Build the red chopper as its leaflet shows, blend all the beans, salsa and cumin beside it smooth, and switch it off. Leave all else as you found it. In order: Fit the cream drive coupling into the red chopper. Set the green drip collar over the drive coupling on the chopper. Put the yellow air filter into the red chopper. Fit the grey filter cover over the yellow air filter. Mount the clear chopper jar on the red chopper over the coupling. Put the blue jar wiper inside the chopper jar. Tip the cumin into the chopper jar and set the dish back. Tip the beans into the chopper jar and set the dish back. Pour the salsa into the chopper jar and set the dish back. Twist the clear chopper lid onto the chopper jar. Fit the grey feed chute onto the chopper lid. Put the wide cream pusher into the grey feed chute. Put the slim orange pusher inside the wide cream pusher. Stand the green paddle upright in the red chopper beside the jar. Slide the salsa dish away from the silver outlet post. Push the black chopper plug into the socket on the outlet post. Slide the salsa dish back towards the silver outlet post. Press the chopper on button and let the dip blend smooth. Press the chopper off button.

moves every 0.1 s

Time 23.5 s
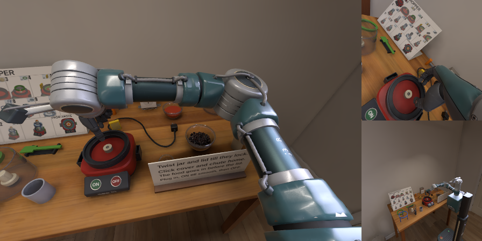C542 R441574327498600502447497585040t515519625i524574625m506574625r490540566l479539560e534540322

B500515500
B500523501
B501531501
B501538502
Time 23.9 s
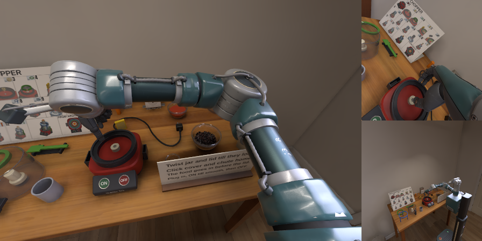C542 R438576324498600502446497584040t515519625i524574625m506574625r490540566l479539560e531543320

B501545501
B501550502
B501556501
R499499499 B501560502
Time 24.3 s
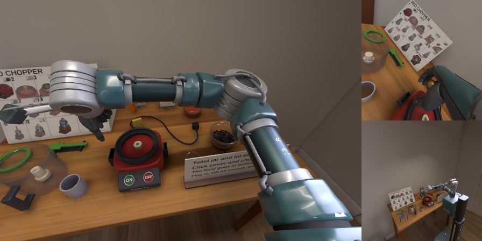C542 R441578326498600502447497585040t515519625i524574625m506574625r490540566l479539560e534544322

B501565502
B502568502
B502570502
B502571502
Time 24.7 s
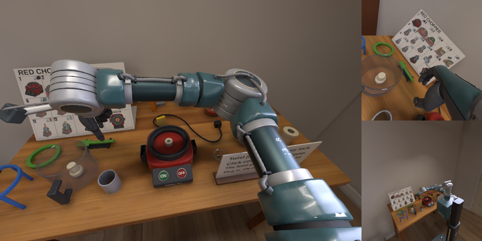C541 R434578325498600502447497584040t515519625i524574625m506574625r490540566l479539560e528545322

B501572502
B501572502
B501571502
B502568503
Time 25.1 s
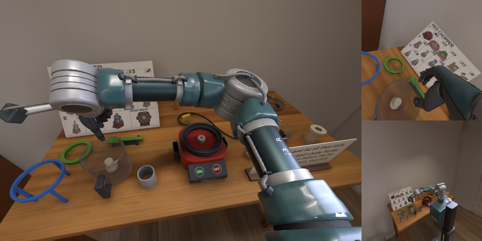C542 R437578325498600502448497585040t515519625i524574625m506574625r490540566l479539560e531544320

B502565502
B501561502
B501556501
B501551502
